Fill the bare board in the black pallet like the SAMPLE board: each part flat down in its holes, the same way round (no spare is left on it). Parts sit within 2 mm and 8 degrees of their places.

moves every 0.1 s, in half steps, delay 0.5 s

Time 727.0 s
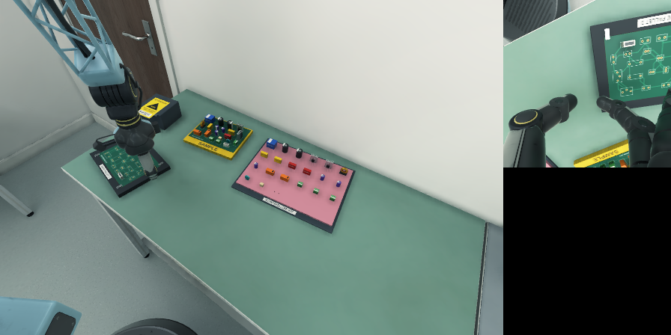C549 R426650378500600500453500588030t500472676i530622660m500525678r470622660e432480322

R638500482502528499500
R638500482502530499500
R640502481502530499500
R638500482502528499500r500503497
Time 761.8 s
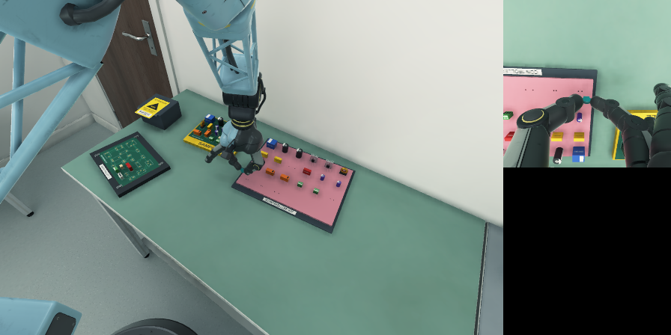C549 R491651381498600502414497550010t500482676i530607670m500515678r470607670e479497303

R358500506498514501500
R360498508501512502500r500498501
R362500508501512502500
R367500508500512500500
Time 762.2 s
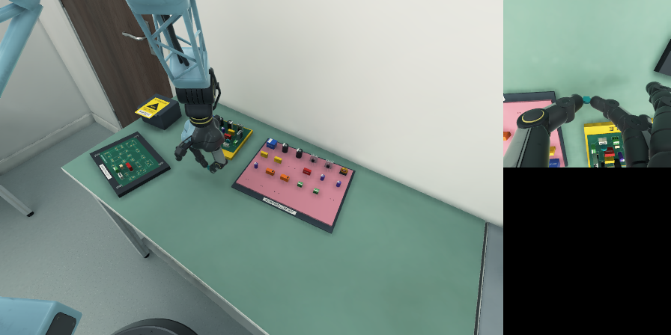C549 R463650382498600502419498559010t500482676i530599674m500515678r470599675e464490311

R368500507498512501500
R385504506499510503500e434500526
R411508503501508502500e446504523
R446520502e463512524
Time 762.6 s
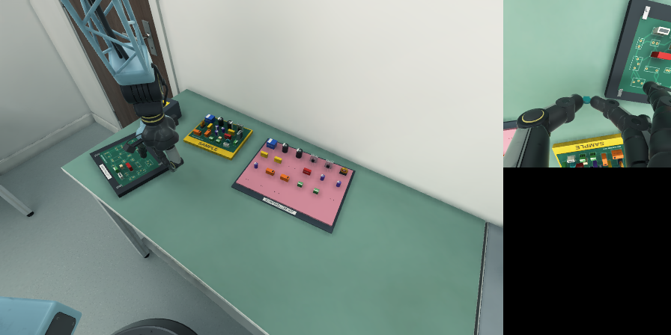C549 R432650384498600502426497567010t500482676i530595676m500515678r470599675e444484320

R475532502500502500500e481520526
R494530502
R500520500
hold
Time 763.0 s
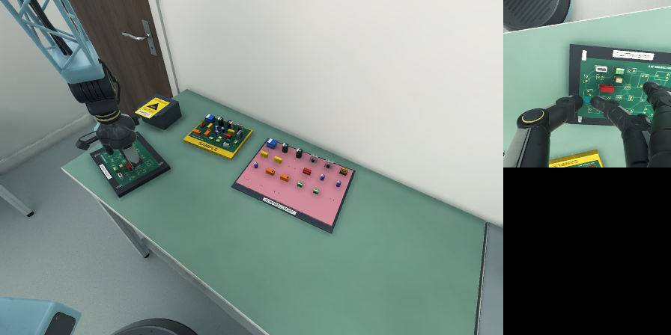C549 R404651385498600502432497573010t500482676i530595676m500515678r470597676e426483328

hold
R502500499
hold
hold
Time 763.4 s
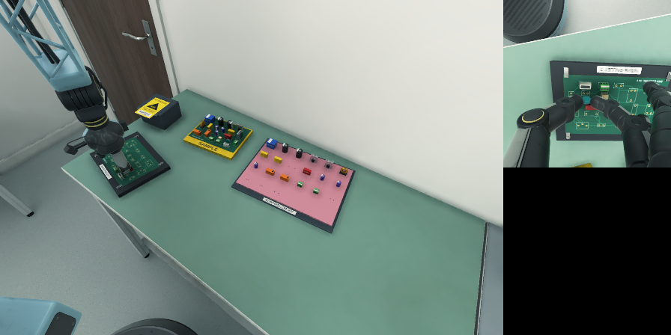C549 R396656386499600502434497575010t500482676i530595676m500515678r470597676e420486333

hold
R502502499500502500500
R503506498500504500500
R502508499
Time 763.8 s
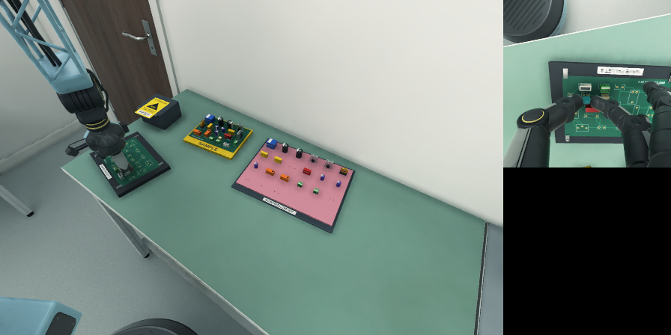C549 R396658386498600502434497575010t500482676i530595676m500515678r470597676e420487334

R500506500
R500504500
R502504499
R502504499
hold
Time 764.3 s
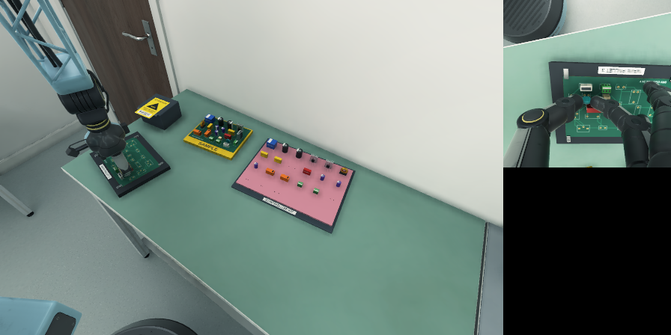C549 R397658385498600502435497576010t500482676i530595676m500515678r470597676e419487334

hold
Rt500506498m500491497r500499500
Rt500502499m500496499
Rt500499500m500500499r500501500
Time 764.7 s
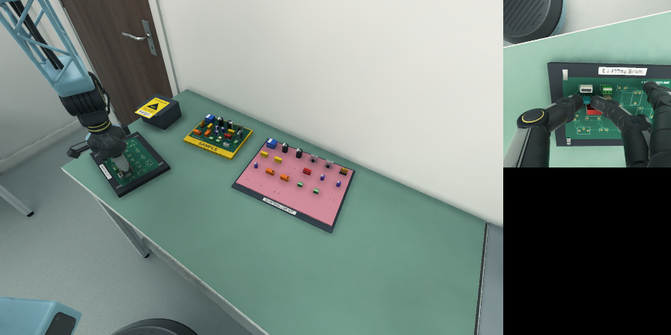C549 R397659385498600502435497576010t500482676i530595676m500515678r470597676e419488335

Rm500501500r500501500
Rt500499500
Rt500499500
R500490500t500497500m500502500
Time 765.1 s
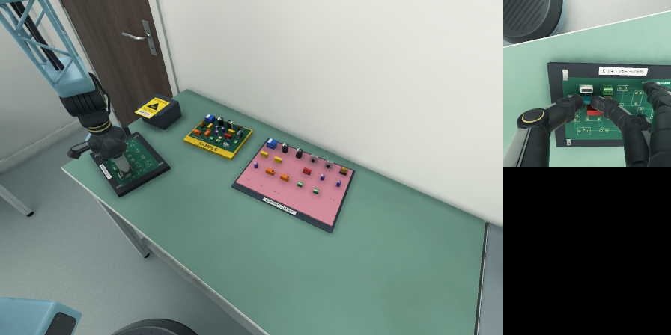C549 R397660385498600503435497576010t500482676i530595676m500515678r470596676e419488335

R500478500t500494500i500507497m500506500r500506497
R506464498500504500500t500495500i500518490r500515491
R519456497500510500500i500520488r500520487
R552466495500526500500i500518488r500518487
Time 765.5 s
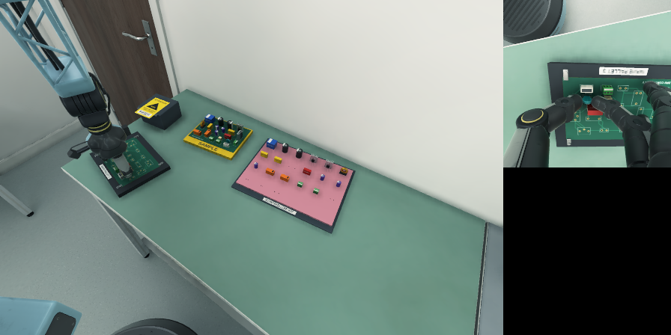C549 R397660385498600502435497576014t500481676i530595676m500517678r470597676e419488335

R584484490500542500500i500513490r500513490
R612496489500556500500i500509493r500508493
R631500484498568501500
R638500482500572500500i500503498
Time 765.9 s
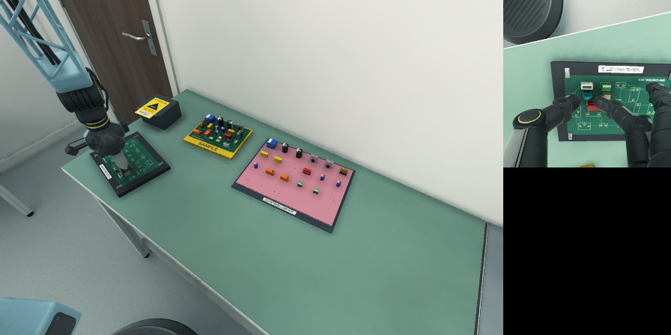C549 R397655385499600503436497577022t500476676i530602673m500522678r470603673e420485332

R641500482500572500500r500502499
R638498484500570500500
R638500484502570499500
R639500483502572499500i500501499e545510488
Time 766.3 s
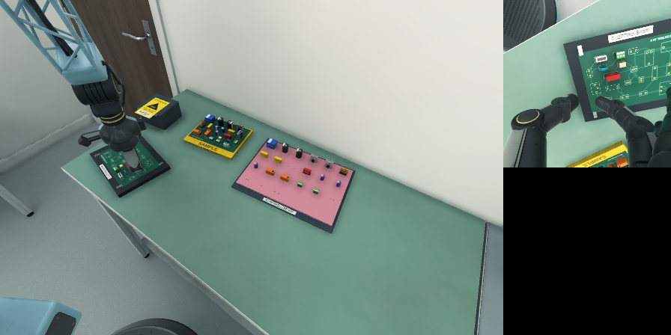C549 R414650383500600503461497592025t500475676i530622659m500523678r470622659e425481325

R639500483499572498500e547514491
R641500482499570498500e543516496
R638500484501570497500
R637500483501570497500i500502498
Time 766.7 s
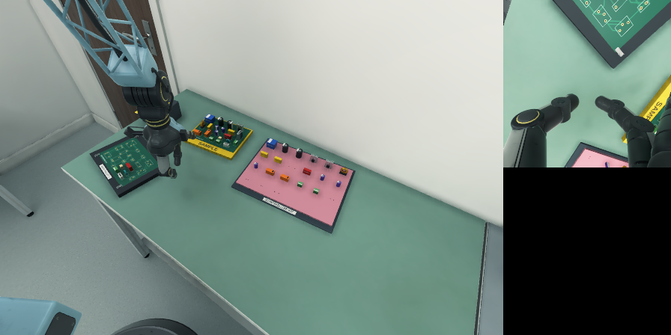C549 R445650380500600503516497599025t500475676i530624658m500523678r470625656e436481321

R638500484502570499500
R641500485502572499500
R639500483499572498500
R637500483499570498500
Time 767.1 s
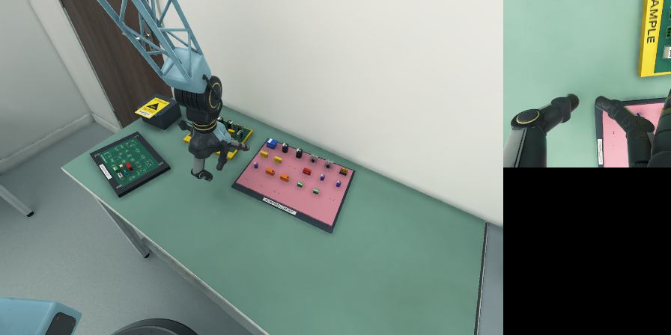C549 R476650376502600502565497576025t500475676i530623658m500523678r470625657e447484318

R637500483501570497500
R635502484501568497500
R624502486501562497500e545554511
R595506488501548497500
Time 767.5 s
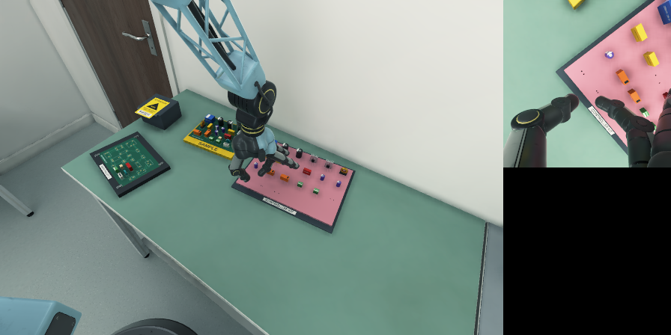C549 R506650372503600501595497530025t500475676i530623659m500523678r470625657e456490319

R564510492501532497500
R531510496501516497500
R510506501
R500502500
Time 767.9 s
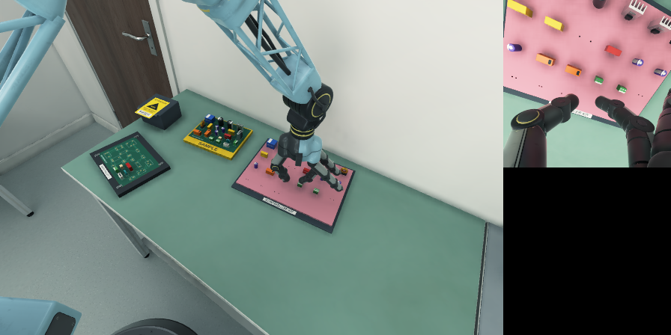C549 R536650369503600499597497476025t500475676i530623659m500523678r470625657e465501323

hold
R500500500500500500500
hold
hold
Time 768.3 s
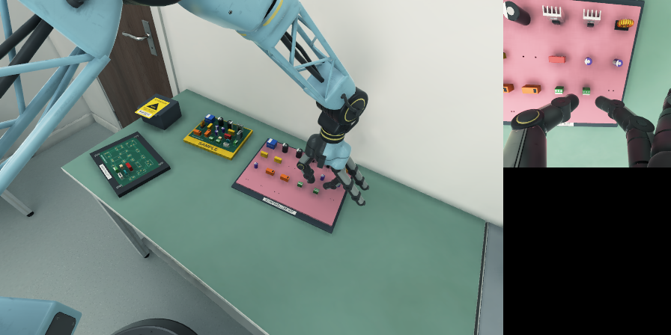C549 R552652367503600498587496451025t500475676i530623659m500523678r470625657e472510325

R497512499t500501500i500502498m500498500
R496524498t500503499i500501499m500495498r500499501
R498532497t500501500i500502498m500499500r500499500
R499530498i500503497
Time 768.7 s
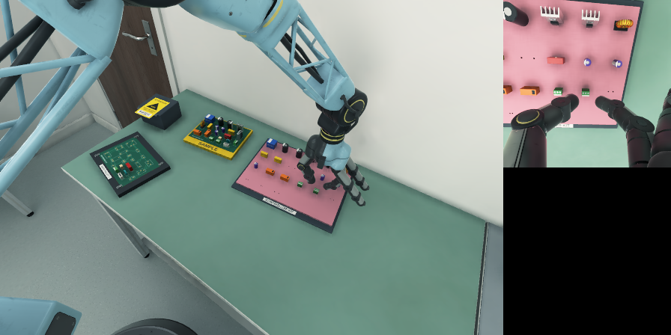C549 R552653367504600498587496451025t500475676i530623659m500523678r470625657e472510325

R500524500m500501501r500501499
R501514502i500504496r500503497
R500506500r500503497
Rr500505496
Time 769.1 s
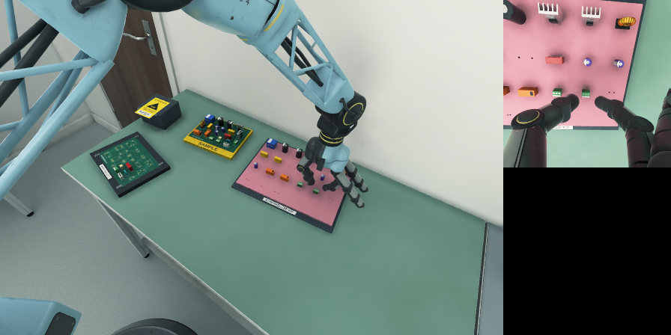C549 R552655367504600498587496451023t500475676i530622659m500521678r470625657e472511326

hold
Rr500505496
Rt500501500i500503497m500498500
R498500501t500505500m500495500
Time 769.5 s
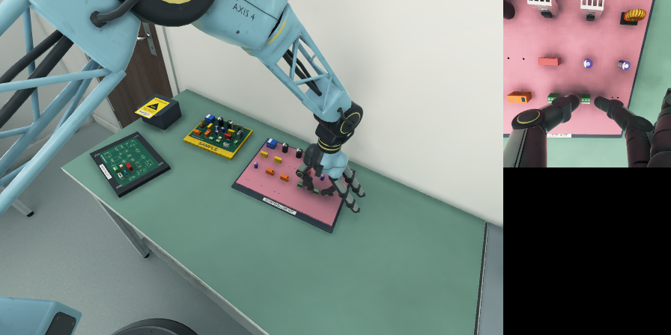C549 R552660367504600498587496451023t500476676i530622660m500522678r470621660e474514327

Rm500495500
Rt500505500m500495500
Rt500505500m500495500
Rt500501500m500499499
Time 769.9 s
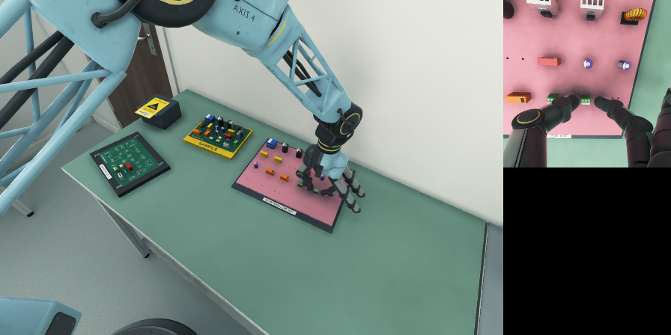C549 R552661367504600498587496451023t500476676i530622659m500521678r470623658e474514327

Rt500502499i500502498m500494498r500498502
Rt500505498i500499501m500490496r500495505
R500498500t500507497i500495504m500488495r500493506
R500494500i500493506r500492507
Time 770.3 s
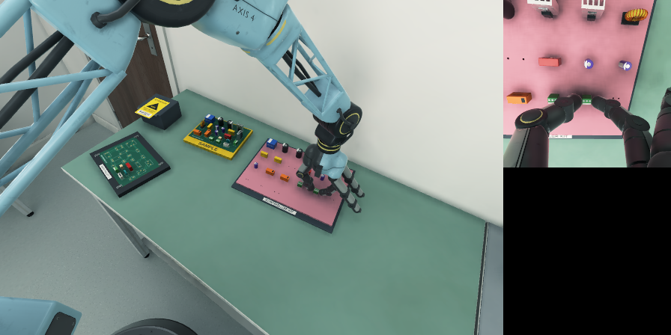C549 R552661367504600498587496451014t500480676i530621660m500517678r470625657e474514327

R500492500t500508497i500492506m500488496r500492506
R498484501i500493505r500492506
R497474499i500495503r500492506
R490460499500498500500r500492505
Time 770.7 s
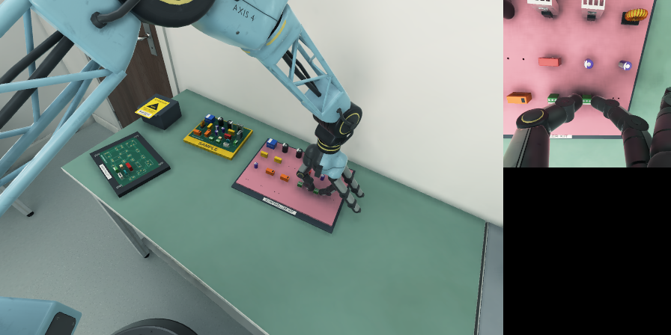C549 R552661367504600498587496451011t500481676i530620661m500515678r470623658e474514327

R477454501500494500500
R442466507500486500500
R404486510500478500500i500505497r500496502
R376496514497470499500r500495503
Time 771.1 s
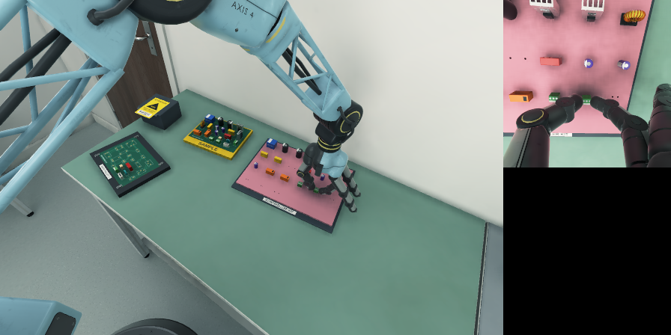C549 R551659367504600498587496451010t500481676i530610669m500515678r470613666e473513326

R361498514497466499500
R354500514500466500500r500496502
R354500514499466503500e441454493
R354498514499466503500e442460495
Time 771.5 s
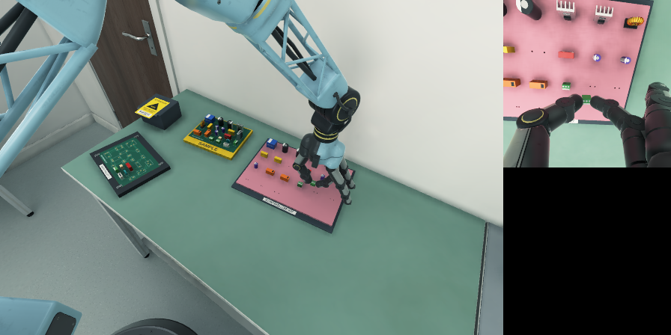C549 R545651367504600499590496456010t500481676i530603674m500515678r470605672e468505324

R354500514498466501500r500498501e437464498
R354500514498466501500e435470502
R353500517498464501500e433472503
R355498515499464503500e433476503
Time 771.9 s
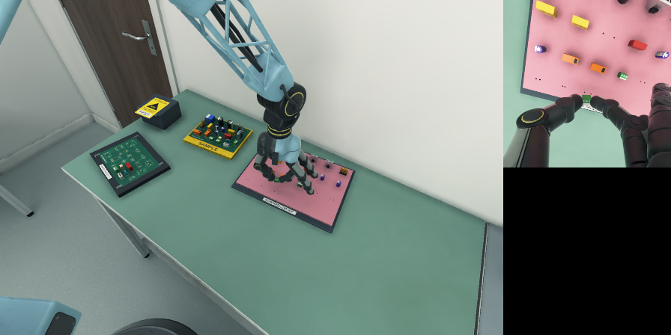C549 R516650370505600500598495479010t500481676i530608671m500515678r470600674e453493325

R354500514499466503500e434480505
R354500514500466500500e432482506
R354500514500466500500e429486505
R355500515499466503500
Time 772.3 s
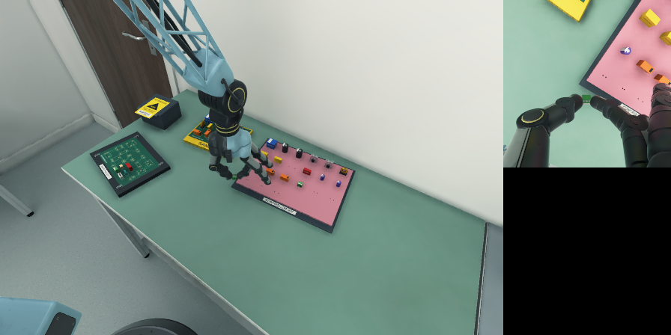C549 R487650373505600500600495502010t500481676i530608670m500515678r470598675e439485324

R357500514499466503500
R358504513498466501500
R365512512500468500500
R394524509501476502500
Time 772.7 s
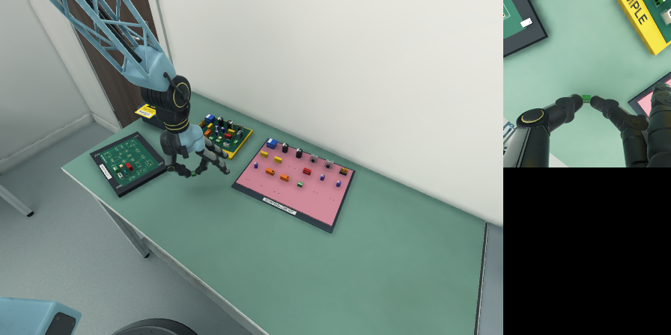C549 R451650376505600502595495532010t500481676i530608670m500515678r470597676e423480325

R431534507499484503500
R466530506499490503500
R487520502
hold
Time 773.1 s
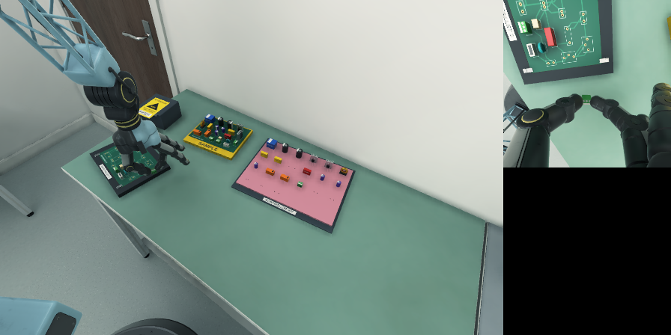C549 R420651380504600502583495555010t500481676i530608670m500515678r470597676e407479327

hold
hold
hold
R500500500502500499500
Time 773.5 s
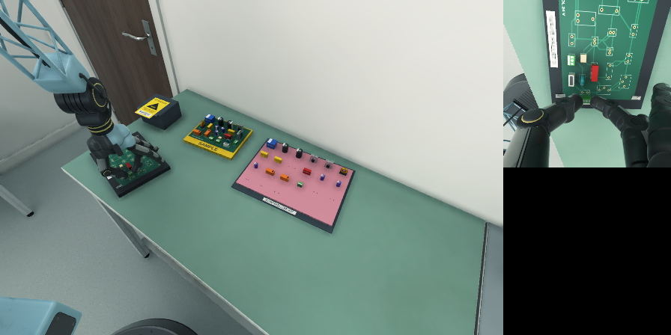C549 R403657381503600502575496567010t500481676i530608670m500515678r470597676e398483332

R500502500502502496500
R498502501502502496500
R498506501
R502506499
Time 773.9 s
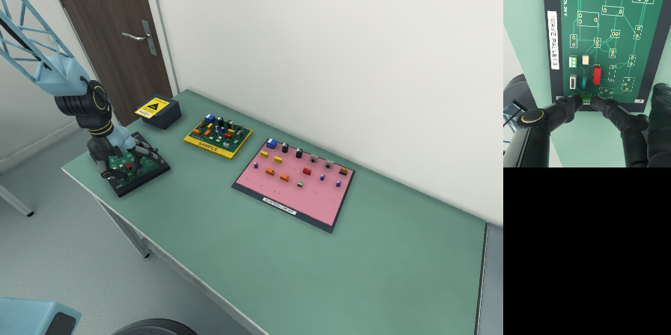C549 R402658381503600503574496567010t500481676i530608670m500515678r470597676e398483332

R502506499
R500506500
R500508500
R500506500
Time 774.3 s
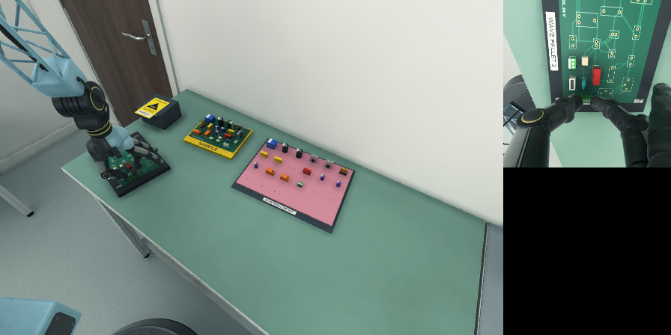C549 R402658381505600504575494566010t500481676i530608670m500515678r470597676e396483332

hold
R500500500
hold
hold
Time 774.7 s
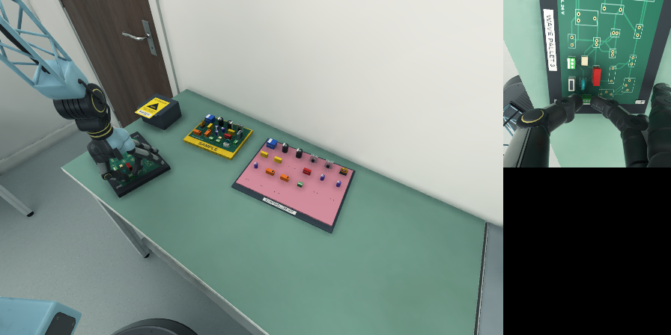C549 R402660381505600504575494566010t500481676i530608670m500515678r470597676e395484333

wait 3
Rt500504499m500494498
Rt500500499m500499500
Rt500499500m500501500
Rt500499500
Rt500499500m500501500
R500498500
R500490500t500494500i500501499m500505499r500502499
R502478499t500493500i500508494m500507499r500514492
R507462500t500495500i500511492r500520487
R519452500500498500500t500499500i500510492m500503500r500520487
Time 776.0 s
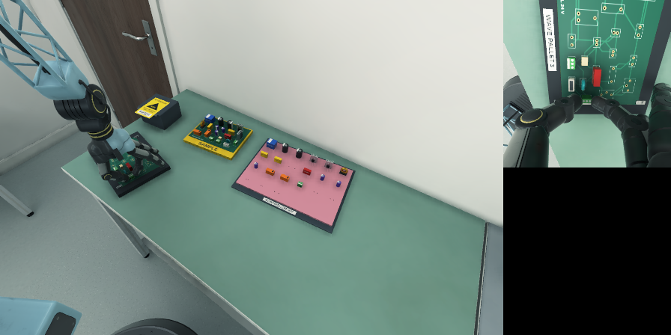C549 R402660381505600504575494566013t500480675i530608670m500517679r470597676e395485334

R552464500500496500500i500506495r500514490
R587482498500494500500i500507494r500509493
R616496499498492501500i500508493r500504496e567500497
R633500499498490501500i500507494r500502498e560506501
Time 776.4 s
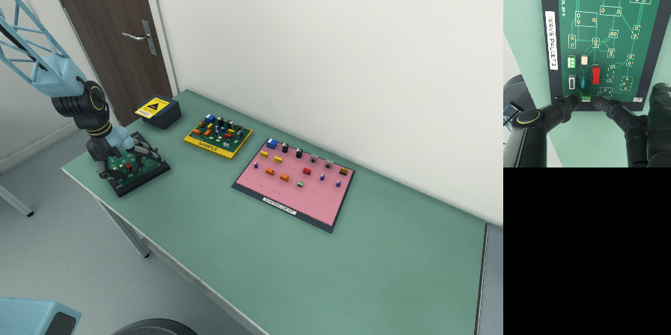C549 R402657381505600504575494566024t500475676i530609670m500522678r470605672e395483332

R636500500500490500500r500503498e553510504
R637500497500490500500r500505496e555512505
R635500498500490500500r500503497e569514500
R635500498500490500500r500501499
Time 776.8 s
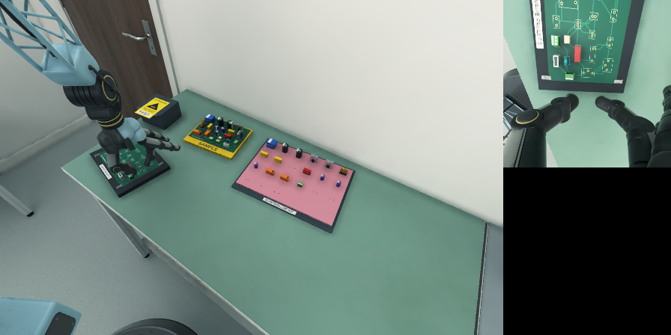C549 R416650381505600505572494569026t500475676i530619662m500523678r470623659e403478326

R638500499500490500500
R638500499500490500500
R640500499499490498500
R640500499499490498500
